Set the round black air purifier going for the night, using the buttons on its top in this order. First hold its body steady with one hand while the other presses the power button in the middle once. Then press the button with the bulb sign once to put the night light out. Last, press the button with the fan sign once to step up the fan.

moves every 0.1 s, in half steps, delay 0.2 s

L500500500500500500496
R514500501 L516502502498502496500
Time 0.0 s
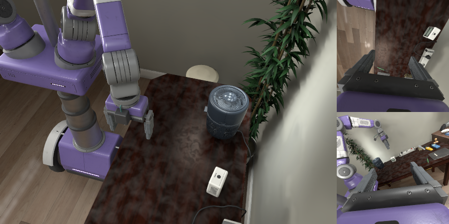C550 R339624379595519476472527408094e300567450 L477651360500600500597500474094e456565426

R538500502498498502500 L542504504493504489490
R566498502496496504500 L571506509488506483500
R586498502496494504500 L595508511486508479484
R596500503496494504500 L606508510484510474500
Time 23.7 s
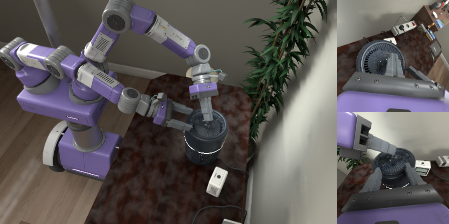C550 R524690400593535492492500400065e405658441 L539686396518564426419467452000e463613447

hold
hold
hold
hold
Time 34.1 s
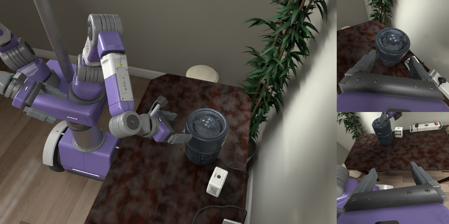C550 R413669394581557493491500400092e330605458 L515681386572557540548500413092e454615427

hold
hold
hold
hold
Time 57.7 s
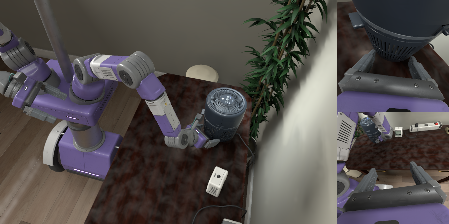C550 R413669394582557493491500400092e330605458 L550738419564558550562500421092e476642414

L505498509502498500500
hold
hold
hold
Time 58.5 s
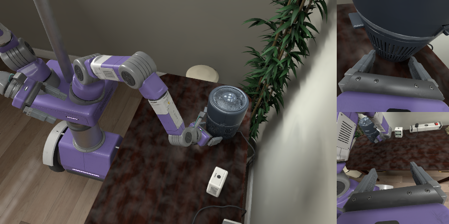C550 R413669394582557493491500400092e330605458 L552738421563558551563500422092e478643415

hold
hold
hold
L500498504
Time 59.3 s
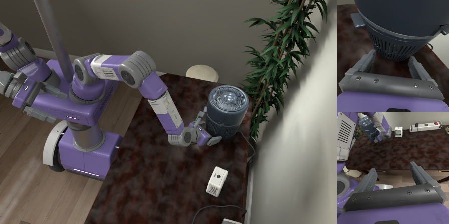C550 R413669394581558493491500400092e330605458 L551737421563558552563500423092e477643415

L452456457498502502500
L454446459498506504500
L454436459498508504500
L454430459495506506500
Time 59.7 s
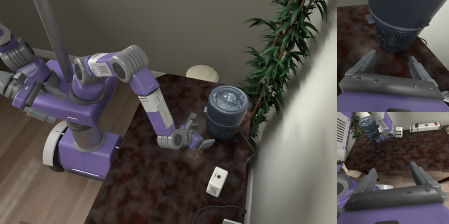C550 R413669394581557493491500400092e330605458 L541729412563559550562500422092e472636415

L454428459495506506500
L457430462497508506500
L465442467498506504500
L472456475498504504500
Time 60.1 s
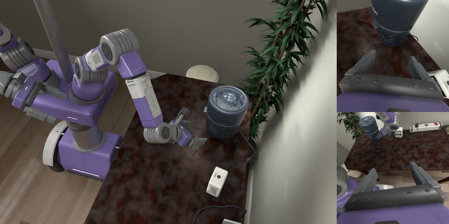C550 R413669394581557493491500400092e330605458 L530713403564563545557500418092e465625421

L485476487
hold
hold
hold
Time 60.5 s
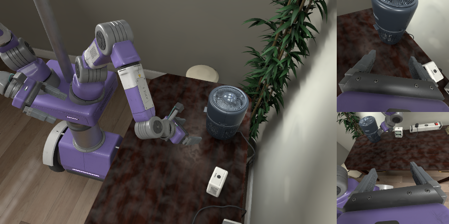C550 R413669394582557493491500400092e330605458 L525705399564565542555500417092e461619425

hold
L500500500
hold
hold
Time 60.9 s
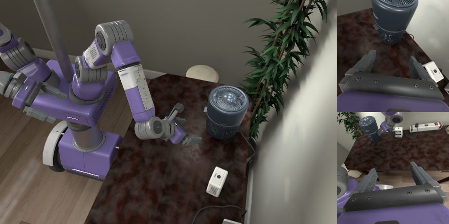C550 R413669394582557493491500400092e330605458 L525705399564565542555500417092e461620425

hold
hold
hold
hold
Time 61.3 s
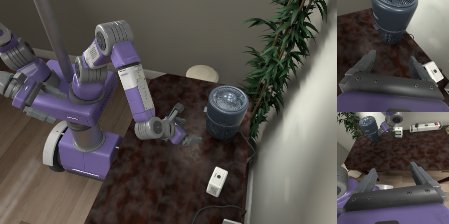C550 R413669394582557493491500400092e330605458 L525705399564565542555500417092e461620425

hold
hold
hold
hold
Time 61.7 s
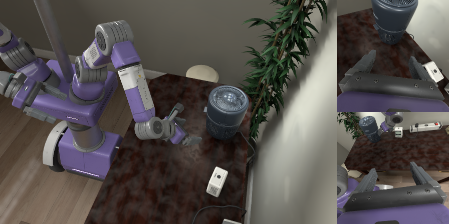C550 R413669394582557493491500400092e330605458 L525705399564565542555500417092e461620425

hold
hold
hold
hold
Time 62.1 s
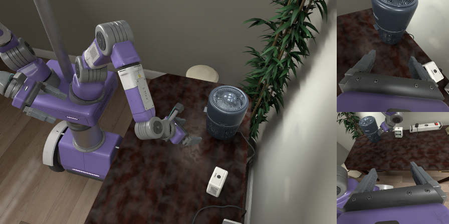C550 R413669394581557493491500400092e330605458 L525705399564565542555500417092e461620425

hold
hold
hold
hold
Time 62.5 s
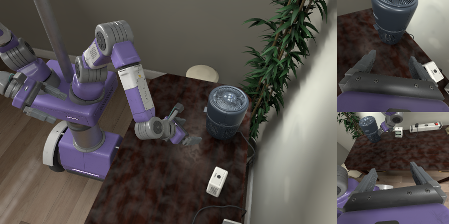C550 R413669394582557493491500400092e330605458 L525705399564565542555500417092e461620425

hold
hold
hold
hold
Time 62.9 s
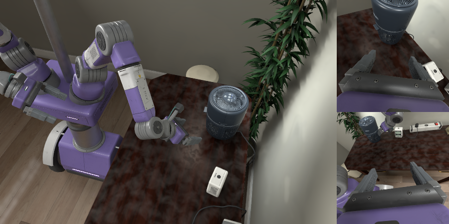C550 R413669394581557493491500400092e330605458 L525705399564565542555500417092e461620425

hold
hold
hold
hold
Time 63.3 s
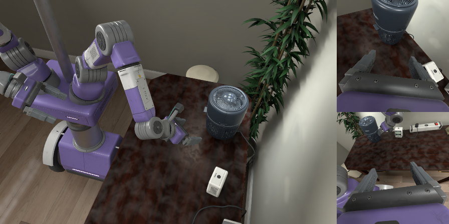C550 R413669394581557493491500400092e330605458 L525705399564565542555500417092e461620425

hold
hold
hold
hold
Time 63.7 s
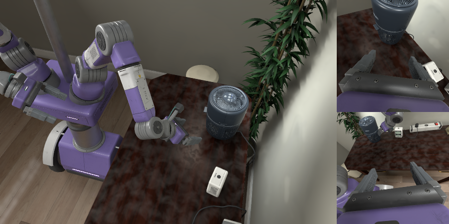C550 R413669394581557493491500400092e330605458 L525705399564565542555500417092e461620425

hold
hold
hold
hold
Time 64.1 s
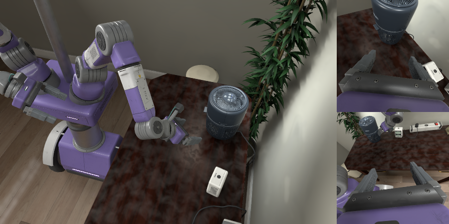C550 R413669394581557493491500400092e330605458 L525705399564565542555500417092e461620425

hold
hold
hold
hold
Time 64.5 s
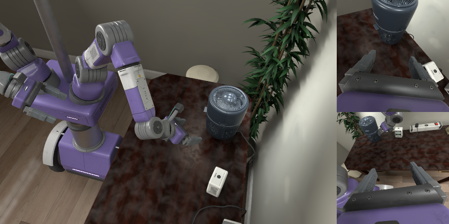C550 R413669394581557493491500400092e330605458 L525705399564565542555500417092e461620425

hold
hold
hold
hold
